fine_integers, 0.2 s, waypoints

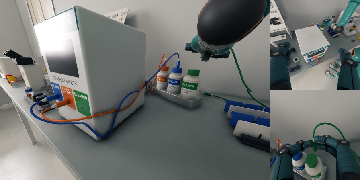R 575 -226 209, 88 -45 -16, -47 -87 -13, 4, tips 0 -13 130, 12 6 131, -12 10 132. L 382 260 413, 46 -67 -58, -82 -57 0, 126, tips 0 75 145, 12 -74 147, -12 -74 147. Base. Camera 192 5 196, 94 4 -33, 5 -100 0
57500,-22638,20866,21383,-6647,18742,388,0,-1301,12960,1151,593,13099,-1152,1000,13187,38178,26032,41332,21873,-11491,11230,12610,0,7514,14544,1151,-7409,14653,-1152,-7409,14653,0,0,0

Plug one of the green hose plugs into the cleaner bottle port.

58379,-20968,20826,20529,-5355,19020,0,0,1284,10841,1151,-1597,11442,-1151,-1410,11463,38151,25986,41406,21859,-11494,11246,12610,0,7516,14544,1151,-7410,14652,-1152,-7410,14652,-9,11,0
